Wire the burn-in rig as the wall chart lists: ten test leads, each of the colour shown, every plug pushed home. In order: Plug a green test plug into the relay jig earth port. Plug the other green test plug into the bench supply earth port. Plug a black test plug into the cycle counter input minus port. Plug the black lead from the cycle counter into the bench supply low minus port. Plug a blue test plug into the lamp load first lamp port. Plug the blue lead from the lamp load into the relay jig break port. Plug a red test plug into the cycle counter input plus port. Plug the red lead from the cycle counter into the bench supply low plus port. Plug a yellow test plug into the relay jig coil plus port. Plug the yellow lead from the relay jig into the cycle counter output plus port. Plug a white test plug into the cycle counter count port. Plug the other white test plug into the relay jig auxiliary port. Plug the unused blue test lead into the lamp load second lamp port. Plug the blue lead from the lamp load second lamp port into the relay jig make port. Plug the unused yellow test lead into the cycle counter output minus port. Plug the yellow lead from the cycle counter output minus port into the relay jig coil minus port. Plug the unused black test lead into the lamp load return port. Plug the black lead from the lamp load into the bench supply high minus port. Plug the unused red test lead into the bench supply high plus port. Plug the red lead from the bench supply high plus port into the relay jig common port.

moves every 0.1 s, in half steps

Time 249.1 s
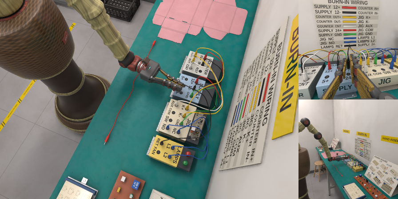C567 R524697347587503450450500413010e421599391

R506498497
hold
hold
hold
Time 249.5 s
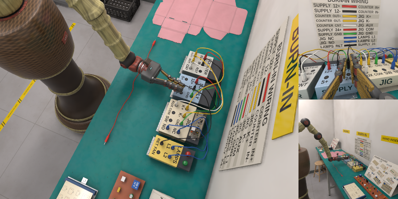C567 R525697346587503450450500413010e422600391

R498498500
R498506500498500500500
R498514502496500499500
R498512502
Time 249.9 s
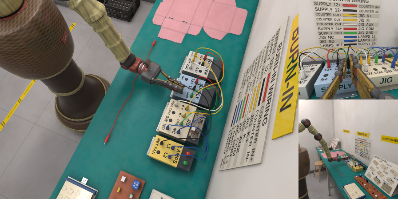C567 R525700347587502450450498413010e422602391

R498506502
R498504500
R496508501
R496510501500500502500
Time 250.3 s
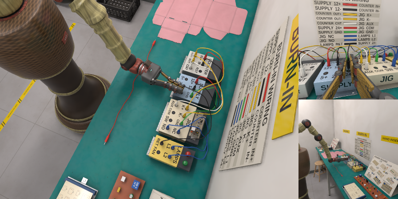C567 R525701347587502450450498413010e423605391

R496512501502500502500
R494516501503500504500
R494516501
R494518503503500506500
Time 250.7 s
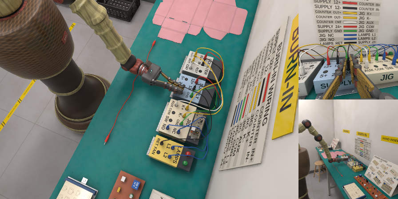C567 R525703347587503450450498413010e423606391

R492520503
R492522503
R492518503
R492512503
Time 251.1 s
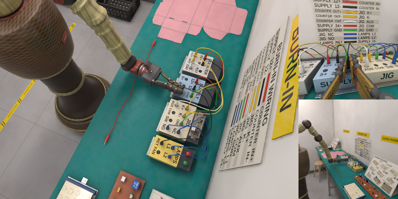C567 R525704347586503450450498413010e423607391

R494508501502500502500
R494502501500500500500
R496498499
R496496499500500500500
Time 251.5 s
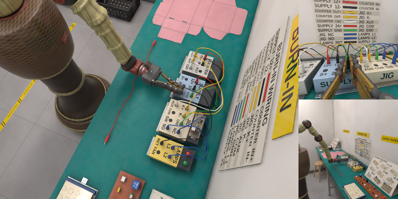C567 R525704347586503450450498413010e423607391

hold
hold
R496496499500500500510
R496496499500500500509
hold
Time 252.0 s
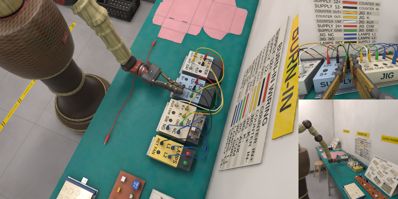C567 R525704347587502450450498413010e423607391

hold
hold
hold
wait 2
R493496505
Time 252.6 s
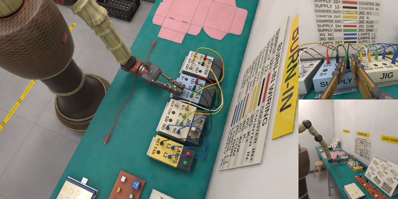C567 R525704347586502450450498413019e423607391

R485492510
R472480516
R461464523
R451454534506500501500
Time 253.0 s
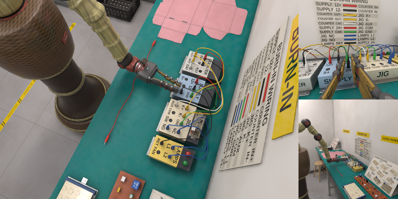C567 R519700350587503450450498413019e421602393

R450446544514500504500
R459446553525502507500
R468454562535504511500
R475466569545506514500
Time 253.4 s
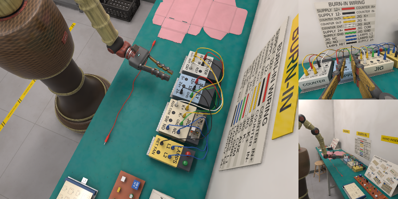C567 R510690361586516451449511415019e417581400

R478478576552510517500
R480486578556516517500
R479492580554520519500
R479500582552522521500
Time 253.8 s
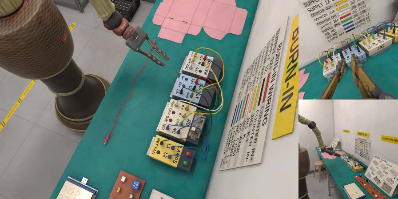C567 R506687378577545454438534429019e412560409

R479506582552526521500
R479510582552528521500
R479510580549530523500
R480510578547530524500
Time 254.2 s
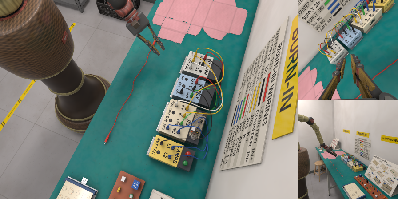C567 R501690395560570462421545459019e412548417

R482512578547530524500
R480516574547532526500
R483516568543532526500
R487518553535528523500
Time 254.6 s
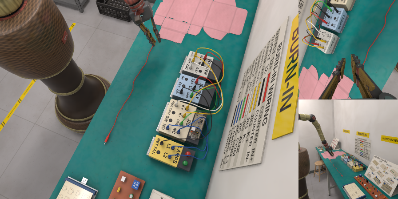C567 R497693411538589476408538492019e423539421

R489518537528524520500
R488518527524520519500
R489518523520520517500
R491520519518518516500
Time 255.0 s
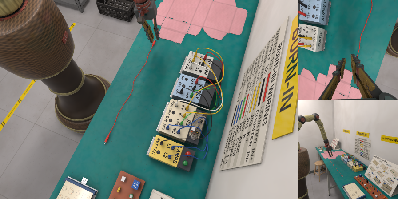C567 R496698418523597488404524513019e437536421

R492520517516516516500
R490520515514516514500
R490522515514518514500
R490524517516520518500
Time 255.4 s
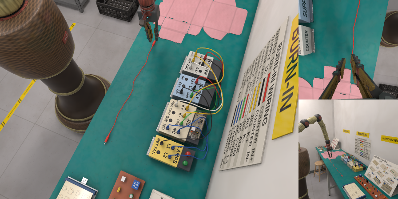C567 R495703422510599496404511527019e444538420

R492526517516518516500
R496520514511512511500
R497512506505506505500
hold
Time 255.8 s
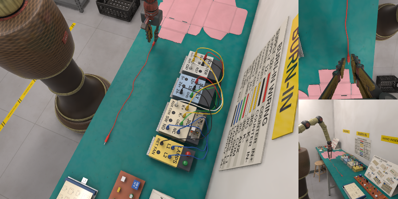C567 R494707425501600503407500537019e447544419

hold
hold
hold
hold
hold
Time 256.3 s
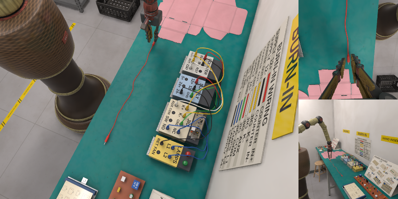C567 R494708424502600503407500537019e447544418

R499498496
hold
hold
hold
R496508497
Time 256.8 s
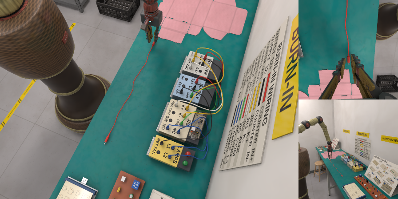C567 R494708424502600503407500537019e447545418

R496522499
R496536499500500502500
R498538500
R496534499
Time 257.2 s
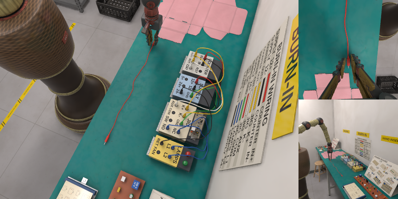C567 R494715424500600503407499537019e450551418

R496522499
R498512498
R498506498
hold
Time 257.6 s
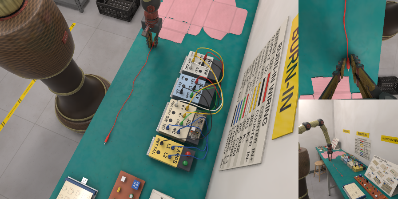C567 R494719424501600503407500537019e451554419

hold
hold
R498502498502500500491
R498502498502500498491
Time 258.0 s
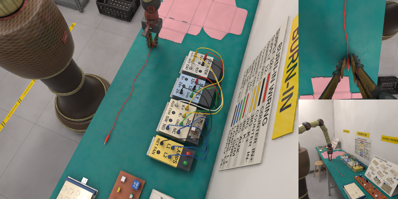C567 R494719424500600503407499537019e451554418

R498502498500500498491
hold
R500502498500498500493
R500500498500498498495
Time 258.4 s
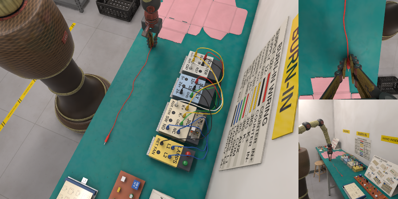C567 R493719424500600503407499536011e451554418

R500500498500500498495
R500500498500500498495
hold
hold
R500488498
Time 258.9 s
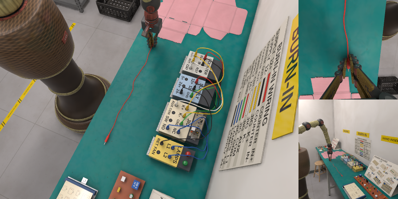C567 R493719424500600503407499536010e451554418

R501474496499498496500
R501454490495492491500
R504442484490486487500
R507442479488484484500
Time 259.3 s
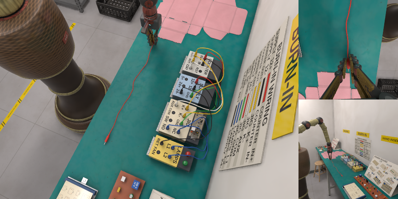C567 R495711423507600500405507531010e448546419

R509452479486482486500
R511458479486482486500
R513460479484482484500
R513464476484482484500
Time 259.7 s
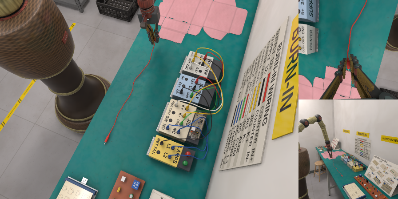C567 R497702418518598491403519517010e443539420

R514466472482482484500
R512466469482482484500
R515466466478480481500
R522462453471474478500
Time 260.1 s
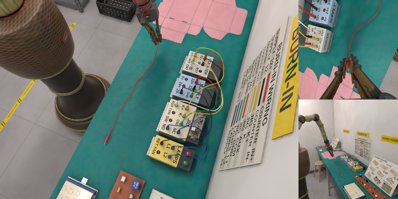C567 R501695411534592480406534497010e430538419

R528460439465470475500
R533458430461468475500
R536460424459468474500
R539464420457466474500
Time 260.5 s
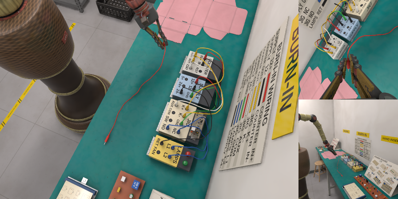C567 R508688398553579468416544469010e421542416

R539470416455466474500
R540474412453468474500
R536478412451470473500
R532482413449472475500
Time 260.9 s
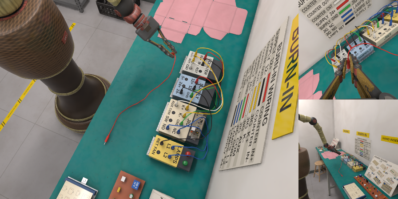C567 R517682380574555461435541436010e418552409

R523488418447476477500
R514494425447482477500
R507504432444486479500
R506522442446490481500
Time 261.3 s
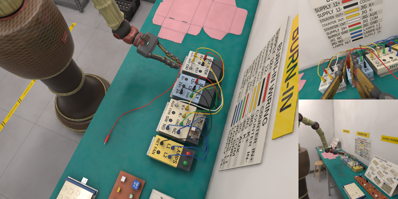C567 R521682365586526457451521415010e421567400

R508538453454494482500
R511552465463498487500
R514556474475500491500
R516548482486502496500
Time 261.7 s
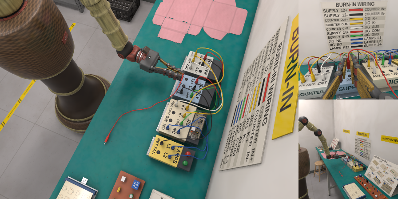C567 R525692357589505455455502411010e425591395

R516532486
R513516490
R507508493
R504500497500500500500
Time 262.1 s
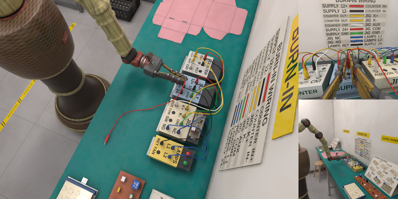C567 R528697355589504454454500411010e427598394

hold
hold
hold
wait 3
R496496501
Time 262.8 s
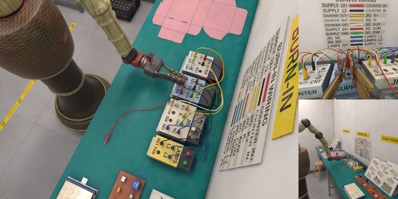C567 R528697355589504454454500411010e427598394

hold
hold
hold
R500504500496500497500
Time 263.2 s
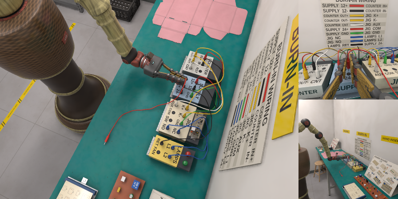C567 R528697356589504454454500411010e427598394

R500512500
R498514500496500499500
R498504500
R498502500
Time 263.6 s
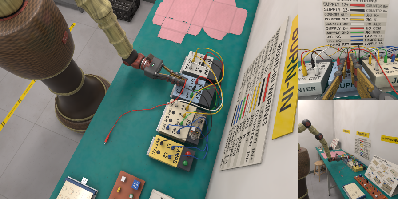C567 R528700356589502454454498411010e428602394

R496506499502500500500
R496510499
R496514499502500502500e477524503
R496516501501500504500
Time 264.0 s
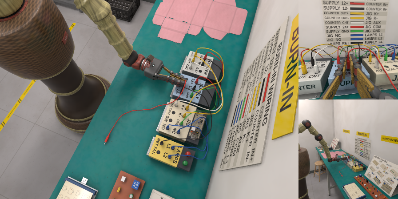C567 R528702356589502454454499411010e426605395

R494516501501500504500
R494518501
R494520501503500506500
R492522501
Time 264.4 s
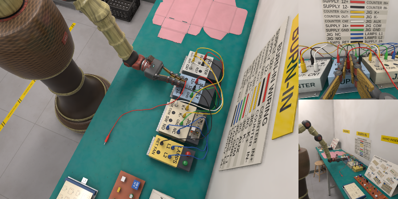C567 R529704356589503454454498411010e425607395

hold
R494512501
R494508501502498502500
R496502499500498500500
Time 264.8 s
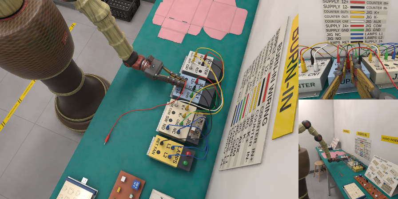C567 R528704356589502454454498411010e425607395

R496498499500500500500
R498496500500500500500
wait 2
R498496500500500500510
R498496500500500500509
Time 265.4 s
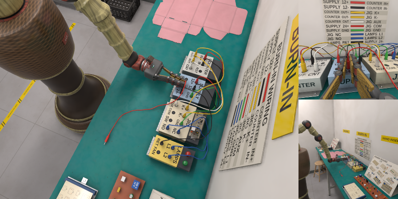C567 R528704356589502454454498411010e425607395

hold
hold
hold
hold
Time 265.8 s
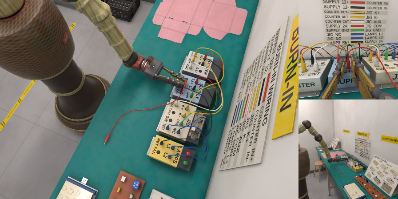C567 R529704356589502454455498411019e425607395

hold
hold
R492494503
R483490508
R468478514
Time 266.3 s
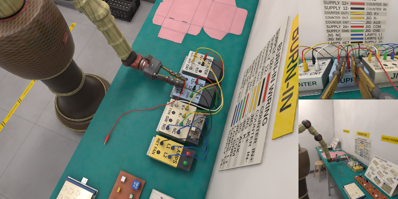C567 R526703357589502455455498411019e424605395

R453466518502500498500
R443450517512502498500
R436446508525506495500
R437448488543510492500
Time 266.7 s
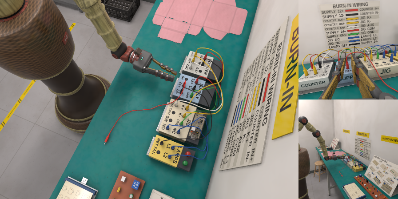C567 R514693360588507453453511413019e420592397

R436462467560516490500
R440470450575524486500
R439480442583532483500
R440484438581538480500
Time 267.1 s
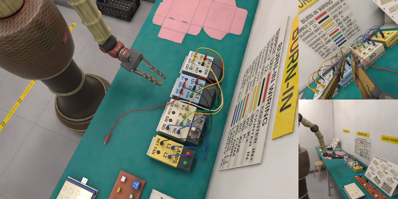C567 R501688349581526447443558442019e413573394

R437488439577544480500
R439492442569550483500
R443496446563554484500
R445500446554558485500
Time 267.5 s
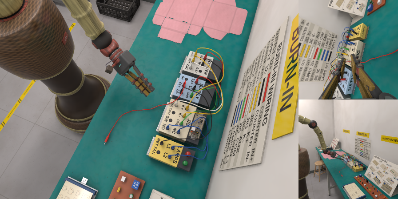C567 R487687336562546437444583505019e407559391

R446502447548560484500
R446504449543564483500
R444504448539568483500
R444504450537568479500
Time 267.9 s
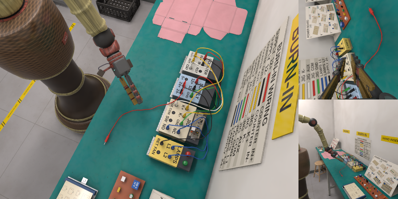C567 R477689326541558430465581547019e407554389

R442506448540568473500
R440506448542570469500
R442506448547572466500
R442506448549574464500
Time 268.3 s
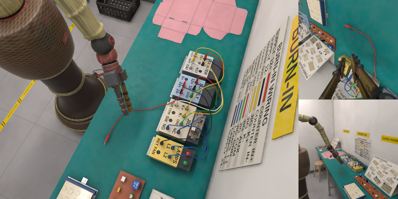C567 R465691315522573436515563577019e405550383

R443508446547576466500
R444510448545578468500
R447512455544580471500
R455516460542582473500
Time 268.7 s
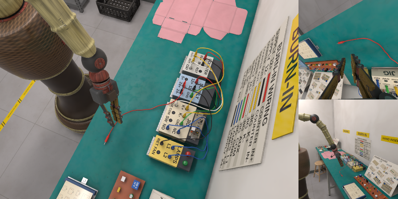C567 R454694305509589455569527567019e403544370

R462520467538584475500
R467522475533580480500
R474520482531574482500
R476522485530572486500
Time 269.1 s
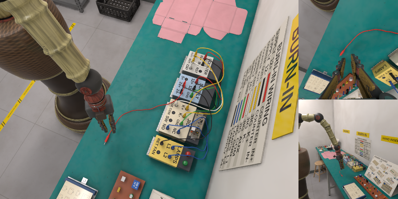C567 R448699299502597475598503520019e408542353

R474524482530574490500
R476526485527572491500
R481524487523562495500
R485520492516546498500
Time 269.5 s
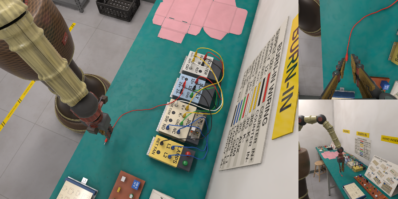C567 R444705295499600494596499472019e408546341

R490514497510528499500
R494510501504514501500
hold
hold
